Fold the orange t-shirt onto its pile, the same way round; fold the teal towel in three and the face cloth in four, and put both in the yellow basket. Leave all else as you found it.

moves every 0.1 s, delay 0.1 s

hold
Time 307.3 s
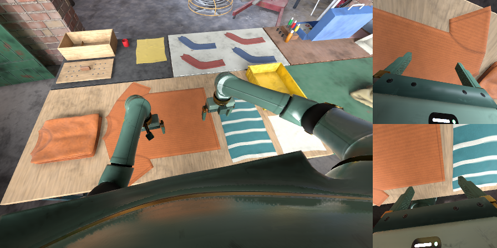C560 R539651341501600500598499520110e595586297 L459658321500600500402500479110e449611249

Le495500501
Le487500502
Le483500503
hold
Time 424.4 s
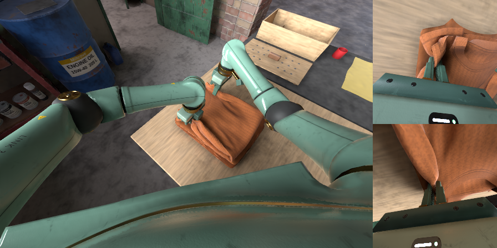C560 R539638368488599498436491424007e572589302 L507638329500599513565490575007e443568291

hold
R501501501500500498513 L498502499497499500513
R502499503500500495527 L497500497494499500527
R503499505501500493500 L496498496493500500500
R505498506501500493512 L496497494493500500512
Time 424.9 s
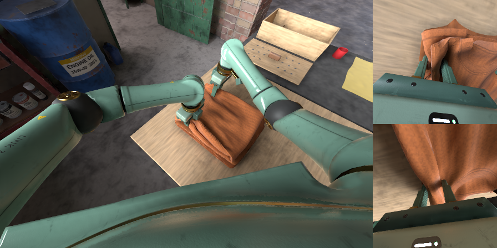C560 R540638368494600498436495424034e571588302 L506638327501600506565495576034e443568291

R506499505501500495500 L495499493494500501500
R505499506501500496500 L494500493496500501500
R505500506 L494500493
R505500505 L495500494499499500500
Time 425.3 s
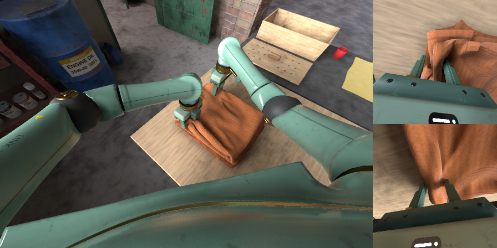C560 R543638371500600499435499424046e570586304 L503638325500600501565500576046e442568291

R505499505 L495500494
R505499506 L495499493
R505499506 L494499493
R505499506 L494500493
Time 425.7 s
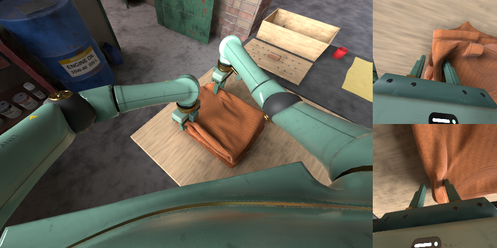C560 R544638373499600499436499424046e569584306 L501638322500600500564500577046e438568291

R505499506 L495500493
R506500506 L495500494
R505500506 L494500494
R505500506 L494500493
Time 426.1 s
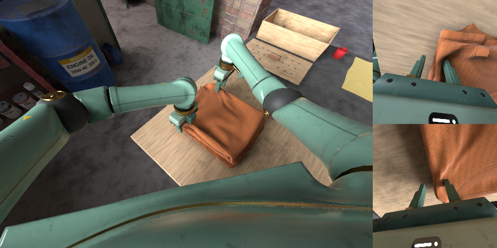C560 R547638376499600499436499424046e569582308 L499638320500600500564500577046e435568290

R504499506 L495500493
R504499506e506488506 L495500493
R500497507501499500500e515477511 L495500493
R505498505501500500500e521470513 L495499493
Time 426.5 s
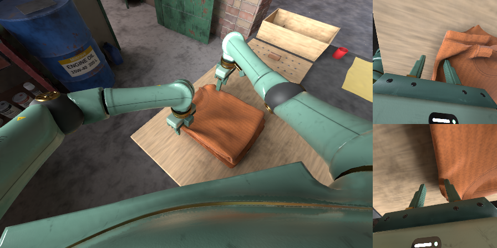C560 R547638379500600500436499423046e571576311 L497638317500600500564500577046e432568290

R509497503500501500500e515477508 L495497495
R508494502e508489504 L497493496
R502489501e504495502 L498489498
R500484500 L499484499
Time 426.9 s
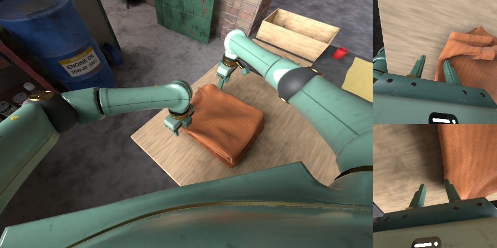C560 R550636380500600500435499424046e575570313 L496635316500600500564500577046e430567290

R500480500 L500480500
R500479499 L500479499
R500481500 L500482500
R500485500 L500485500
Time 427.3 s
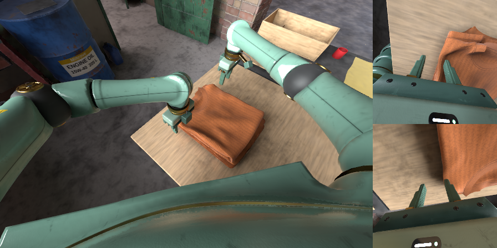C560 R550628380500600500435500424046e578568314 L496628316500600500564500577046e429562292

R500491499 L500491500
L500496499
hold
hold
R501499499 L505500506500501500468
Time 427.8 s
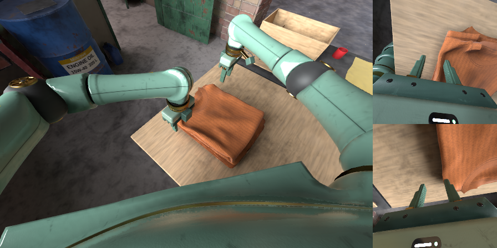C560 R550625380500600500435499424046e578567314 L496625316500600500564500577046e429560292

R502498498500501500500 L510500512
R503496497500503500500 L515501519
R504495496500503500500 L519502523
R505494495500503500500 L520502525
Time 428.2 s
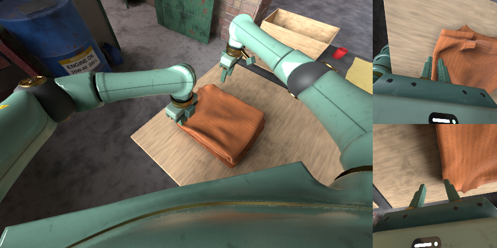C560 R551624379499600500433500425046e581567313 L500626322500600499565501576014e437561293

R506493493500504500497 L520503525
R507492492500505500500 L518504524
R507492492499506500500 L517506522
R508491491499506500500 L515511522
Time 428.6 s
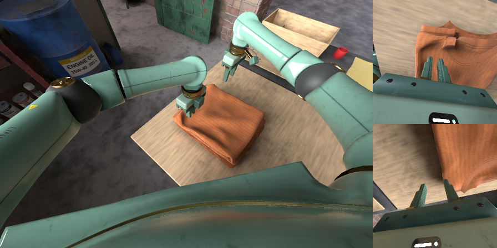C560 R553622377500600500429500430043e586567312 L508628332500600499565501576014e450562293

R508491491500506500500 L512515522
R509492490500506499500 L507515518
R509493489499507500497 L501513514
R509495488499507500500 L492509511
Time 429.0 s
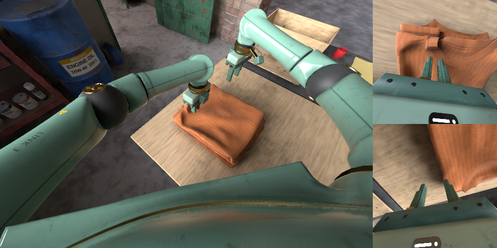C560 R557618373500600500423500436043e592566309 L512633340500600499565501576014e463564290

R509497488500507500497 L485506510
R510498488500509500500 L480504509
R510498488500511500500 L477502509
R510499488499511500500 L477501508
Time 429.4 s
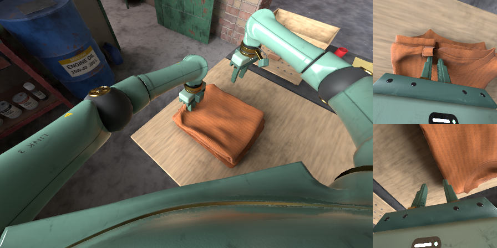C560 R561617368500600500416500446039e599566306 L506636344500600500565500576014e460565290

R509500487499511500500 L477500508
R509500487499511500500 L481499504
R510500487500511500500 L487496500
R510499487500511500500 L494486494
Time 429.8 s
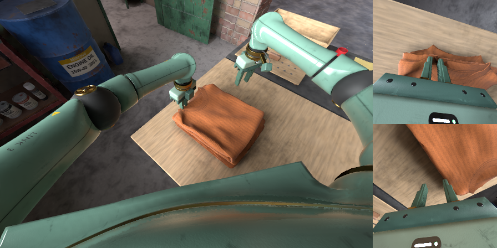C560 R565617363500600500407500462039e605565302 L497636347500600500565500576014e452565292

R510499486500512500497 L499476491
R509499486500512500500 L504475488
R509500486499511500500 L509482486
R510500486499511500500 L519490480e500493502
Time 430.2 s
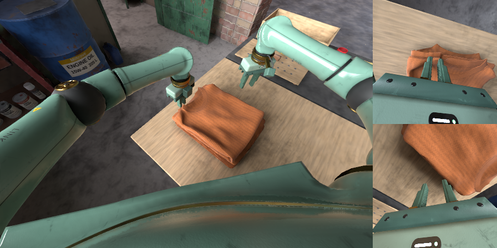C560 R569617358500600500403500476036e611564298 L497628343500600500565500576014e446562293

R510499486500512500500 L528496474
R510499485500512500500 L537499468
R510500485499511500500 L540500465
R509500485499511500500 L538501467
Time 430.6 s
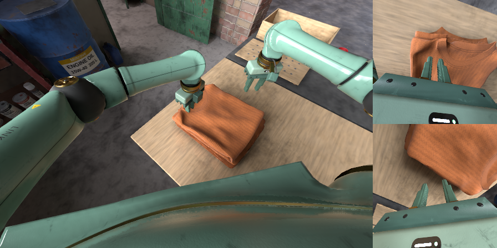C560 R573617352500600500400500493036e617562294 L510626332500600500565500576014e451561293

R509499485500511500497 L533502470
R510499484500511500500 L527507474
R510500484500512500500 L521514477
R509500484499512500500 L514519481
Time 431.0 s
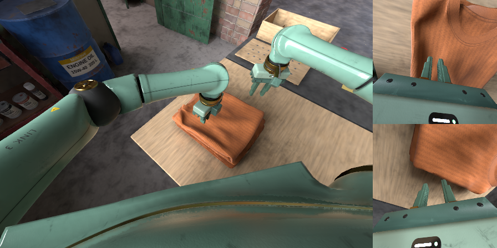C560 R577617346500600500400500509033e622559288 L522629320500600500565500576014e458564291

R509499484499511500500 L509520483
R509499483500511500500 L501515485
R509499483500511500500 L495508486
R509500483500511500500 L489504485
